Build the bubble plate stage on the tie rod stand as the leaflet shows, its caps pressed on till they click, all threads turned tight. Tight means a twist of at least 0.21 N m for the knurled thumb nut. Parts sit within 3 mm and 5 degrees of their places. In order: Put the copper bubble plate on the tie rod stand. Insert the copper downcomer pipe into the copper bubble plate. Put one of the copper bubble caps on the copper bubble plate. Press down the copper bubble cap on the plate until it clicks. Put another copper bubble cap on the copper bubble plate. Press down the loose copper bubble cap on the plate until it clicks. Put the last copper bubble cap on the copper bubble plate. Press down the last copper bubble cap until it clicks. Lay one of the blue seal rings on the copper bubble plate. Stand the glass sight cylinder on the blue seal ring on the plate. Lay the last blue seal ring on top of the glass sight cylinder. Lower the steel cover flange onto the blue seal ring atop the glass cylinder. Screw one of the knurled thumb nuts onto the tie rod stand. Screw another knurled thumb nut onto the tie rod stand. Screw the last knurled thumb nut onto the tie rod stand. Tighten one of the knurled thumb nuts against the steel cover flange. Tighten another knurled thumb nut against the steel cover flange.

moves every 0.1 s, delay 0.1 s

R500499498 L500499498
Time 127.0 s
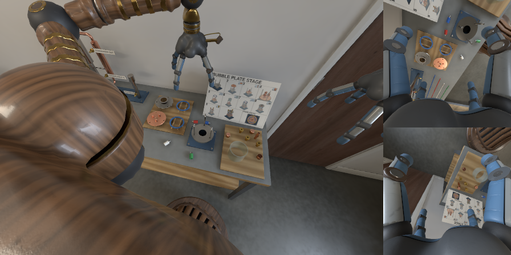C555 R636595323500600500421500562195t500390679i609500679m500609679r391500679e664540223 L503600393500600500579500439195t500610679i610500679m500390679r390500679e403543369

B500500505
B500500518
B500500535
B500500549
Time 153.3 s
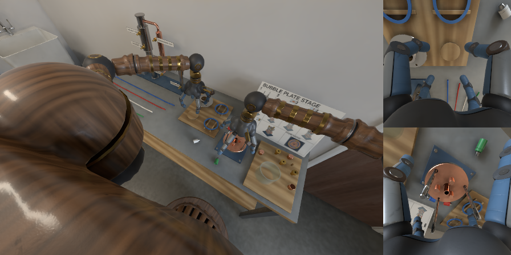C555 R566671347500600500434500575195t500392680i642500661m500609680r359500662e640583275 L509667410500600500520500402117t500568679i568500679m500432679r432500679e412582374

Ri505500496
R501498499t500504500i504500496m500498500
R501491499t500511500m500492500e500492502
R500480498t500512500i503500497m500489500
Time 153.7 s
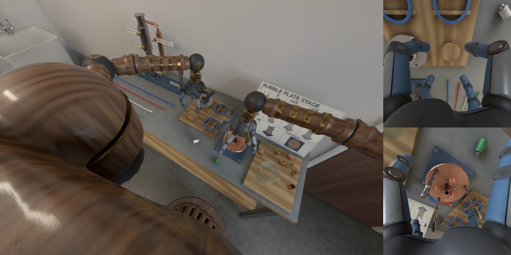C555 R566670347500600500434500575195t500394679i642500661m500608679r354500658e640582276 L509667410500600500520500402117t500568679i568500679m500432679r432500679e412582375

R499464498t500509500m500489500
R500450499t500506500m500490500e501476502
R500446499t500505500m500490500e501472502
R501451498t500505500m500490500e501474501
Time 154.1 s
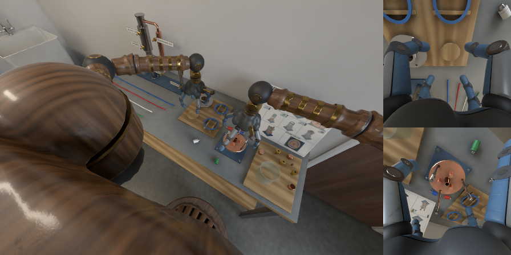C555 R566653347500600501434500575168t500406679i642500662m500594679r354500658e641572275 L509667410500600500520500402117t500568679i568500679m500432679r432500679e412583374

R506466493500501500500t500506500m500490500e504482496 Le502502501
R513481487t500507500m500490500
R524498476499501500500t500507500m500489500
R535509467499502500500t500507500m500489500e527506464
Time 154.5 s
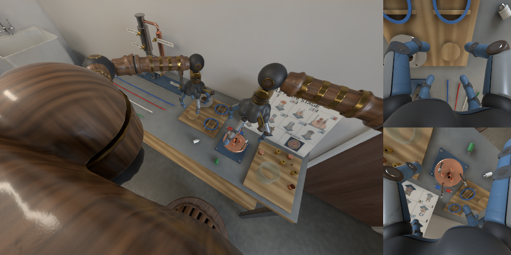C555 R569640345501600501435500576151t500413679i642500661m500583679r354500657e645566272 L509667410500600500520500402117t500568679i568500679m500432679r432500679e412582374

R542515461t500507500m500489500e531508454
R544516459500502500500t500508500m500489500e529507451
R543516458t500508500m500488500e526507449
R543516458499502500500t500508500m500488500e522509448
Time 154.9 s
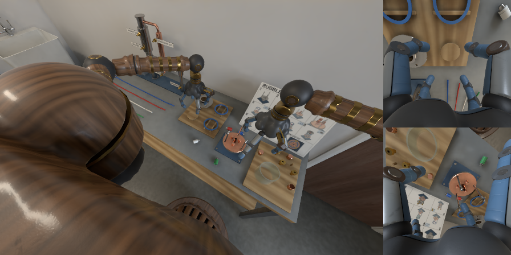C555 R588647327500600501437499578125t500423679i642500661m500568679r354500657e660569247 L509667410500600500520500402117t500568679i568500679m500432679r432500679e411583375

R543516459499502500500t500508500m500488500e520507445
R543517459499502500500t500511500m500487500e516507445
R544516459t500512500m500487500e513506443
R544516458500502500500t500512500m500487500e509504442
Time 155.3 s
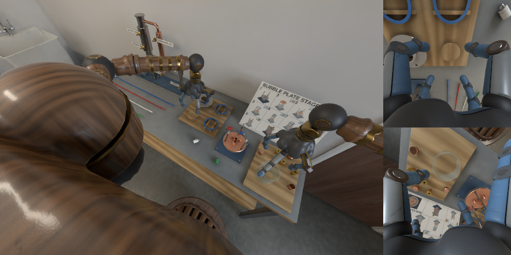C555 R607654309500600501439500579098t500435679i642500661m500553679r354500657e668572220 L509667410500600500520500402117t500568679i568500679m500432679r432500679e411582375

R543516459t500512500m500486500e505504444
R541515461499502500500t500513499m500486499e502504448
R534515468t500513499m500492499e500504458
R525516477500501499500t500512500m500494500e498506472
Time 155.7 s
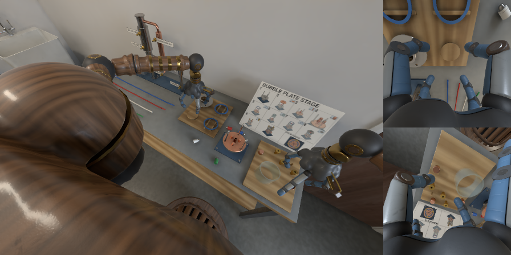C555 R624660293499600500441499581070t500449679i642500661m500539679r354500657e669573200 L508667411500600500520500402117t500568679i568500679m500432679r432500679e411582375

R513520487500501499500t500511500m500496500e498509488
R504523495t500511500e499512498
R500519498t500503499i504500497m500493498r501500501
R500512499t500501500i504500496m500499500r500501500
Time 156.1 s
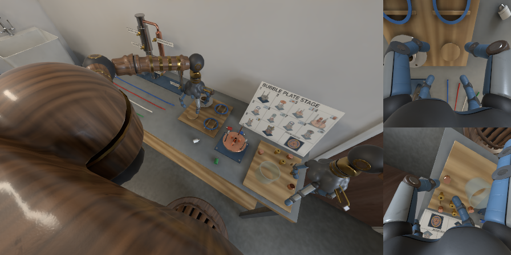C555 R631670287500600500442499581049t500464679i642500661m500532679r354500657e668577192 L509667411500600500520500402117t500568679i568500679m500432679r432500679e411583375

R499506499500501500500t500501500m500498499r500501500
Rt500507498i499500500m500493497r503500503
Rt500503500i501500499m500502500r500499500
Rt500502499i500500501m500497499r501499501
